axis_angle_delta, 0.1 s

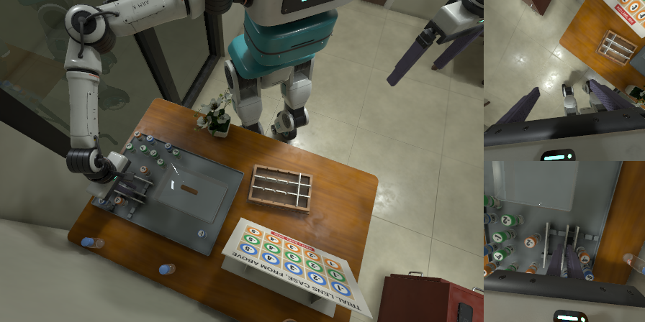R 308 -678 38, 0 0 -100, 71 -70 0, 12. L 420 133 380, 0 0 -100, 0 -100 0, 128. Base. Camera 652 -419 852, -34 15 -93, 38 93 1

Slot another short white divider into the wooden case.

right position: 0.0 0.0 -1.1; rotation: -0.41 -0.89 0.18 0.1
left position: 0.0 0.0 0.0
